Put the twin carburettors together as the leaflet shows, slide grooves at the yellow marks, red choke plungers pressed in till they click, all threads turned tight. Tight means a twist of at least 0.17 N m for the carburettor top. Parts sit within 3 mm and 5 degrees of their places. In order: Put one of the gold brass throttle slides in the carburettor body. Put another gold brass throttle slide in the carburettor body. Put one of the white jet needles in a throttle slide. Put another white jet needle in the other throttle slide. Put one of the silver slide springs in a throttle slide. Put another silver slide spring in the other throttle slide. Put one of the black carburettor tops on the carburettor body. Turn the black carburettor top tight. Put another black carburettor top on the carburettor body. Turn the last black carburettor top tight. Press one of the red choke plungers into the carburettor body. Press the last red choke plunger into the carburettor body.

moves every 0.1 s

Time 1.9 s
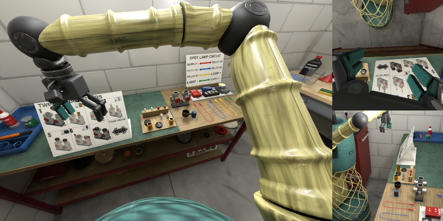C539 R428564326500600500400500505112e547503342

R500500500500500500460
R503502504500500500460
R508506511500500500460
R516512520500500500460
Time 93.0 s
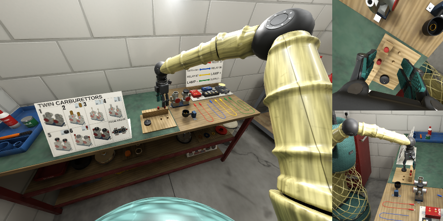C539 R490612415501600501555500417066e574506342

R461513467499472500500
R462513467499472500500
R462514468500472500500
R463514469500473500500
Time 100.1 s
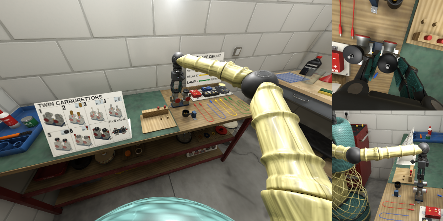C539 R518607451500600500402500479048e591548356

R500505500
R500504500
R499504500
R499503499
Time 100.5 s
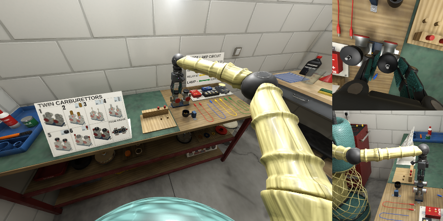C539 R518609452500600500402500479048e591549356

R499502499
hold
hold
R499502499499522500500e497490498
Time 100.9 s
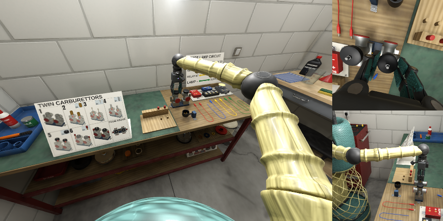C539 R518609452500600500401500483048e591549356

R499502499499544500500
R499502499500552500500
R499502499500553500500
R499501499499553501500
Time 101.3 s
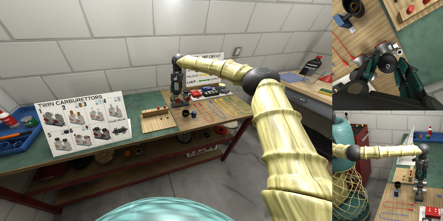C539 R518609452500600500418500557048e590544355

R499501499500553501500
R499501499500553500500
R499501499500553501500
R499501499500553501500
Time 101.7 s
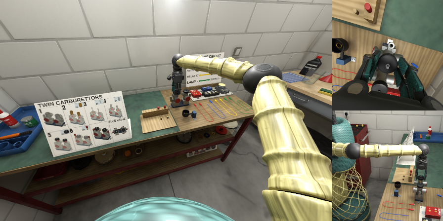C539 R518609452500600500483500599048e589541355

R499501499500553500500
R499501499500553500500
R499501499500552500500
R499501499500552500500
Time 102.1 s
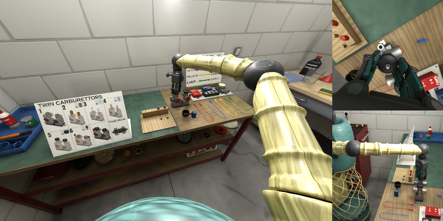C539 R518609452500600500558499582048e587537354

R499501499500553501500
R499501499499553501500
R499500500499553501500
R499500500499552501500
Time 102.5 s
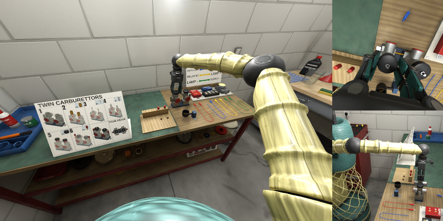C539 R518609452500600500599500515048e585533353

R499500500500552501500
R499500499500552501500
R499500499500553501500e491486497
R499500500500552501500
